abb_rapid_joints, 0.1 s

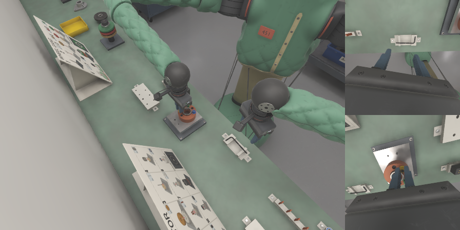R joints 114 56 -116 128 -84 77 -88, 605 -234 93, 0 0 -100, -40 -91 0, 11. L joints 89 37 -77 120 -85 101 -135, 625 54 177, 0 0 -100, -62 -78 0, 60. Torso joints 603. Base. Camera 1000 23 809, -42 -32 -85, -51 86 -7
T_ROB_R: MoveAbsJ [114.2,55.9,-116.5,127.9,-83.7,77.0,-87.9], vmax, fine, tool0;
T_ROB_R: g_MoveTo 11.2;
T_ROB_L: MoveAbsJ [89.0,37.0,-77.3,120.4,-85.2,100.5,-134.7], vmax, fine, tool0;
T_ROB_L: g_MoveTo 59.6;
Set_torso [603.3];
Set_base [0.0,0.0,0.0];

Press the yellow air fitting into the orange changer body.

T_ROB_R: MoveAbsJ [113.8,55.9,-116.6,127.9,-84.1,76.7,-87.9], vmax, fine, tool0;
T_ROB_R: g_MoveTo 0.4;
T_ROB_L: MoveAbsJ [89.0,37.0,-77.3,120.4,-85.2,100.6,-134.8], vmax, fine, tool0;
